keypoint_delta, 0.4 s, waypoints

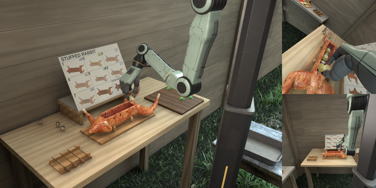R -26 699 1402, 4 100 3, -71 4 -70, 11, tips 20 34 149, 21 76 150, 8 53 80, -14 50 71. Base. Camera 839, 2 44 90, 100 -4 0

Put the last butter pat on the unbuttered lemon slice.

R479499483488501493505500506t500505499i501494499m500500500r500500501 B500500500
